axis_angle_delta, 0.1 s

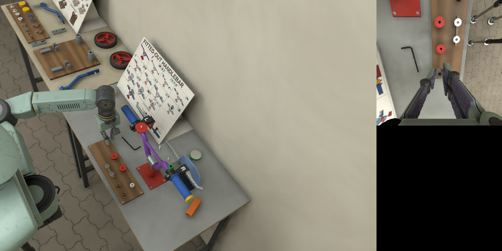R 571 226 100, 0 0 -100, -100 0 0, 16. Base. Camera 250 -551 1263, 44 45 -78, 82 -56 14

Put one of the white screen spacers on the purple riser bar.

position: 0.8 -1.2 6.0; rotation: -0.97 0.26 0.00 2.7; gripper: 0.0
base: 0.0 0.0 0.0
